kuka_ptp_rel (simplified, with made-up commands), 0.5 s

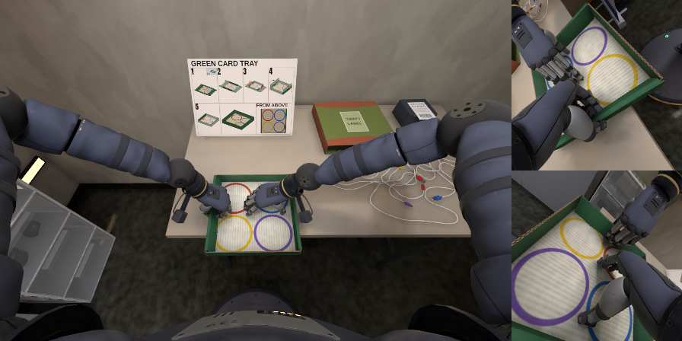R joints 85 25 -134 98 -66 10 134, 417 -33 815, 2 2 -100, 0 100 2, 96, tips 16 -9 123, 21 106 124, 4 107 125, -12 107 121, -28 104 103. L joints 95 31 -141 107 -92 21 160, 403 134 830, 1 26 -97, -1 97 26, 15, tips 16 -30 124, 20 -59 124, 4 -61 123, -12 -58 121, -28 -62 109. Torso joints 764. Base. Head 0 54. Camera 119 -1 1466, 59 0 -81, 0 -100 0

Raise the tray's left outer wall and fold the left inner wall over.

R: PTP_REL {A1 0.03, A2 0.04, A3 -0.03, A4 0.06, A5 -0.02, A6 -0.05, A7 0.00}
R: GRIP(95.5)
L: PTP_REL {A1 0.12, A2 0.17, A3 -0.16, A4 0.32, A5 -0.67, A6 -0.28, A7 0.42}
L: GRIP(0.0)
L: SET_thumb({thumb_x 0.2, thumb_y -1.3, thumb_z -2.1})
L: SET_index({index_x -0.2, index_y 0.2, index_z -1.2})
L: SET_middle({middle_x -0.6, middle_y 1.6, middle_z -1.5})
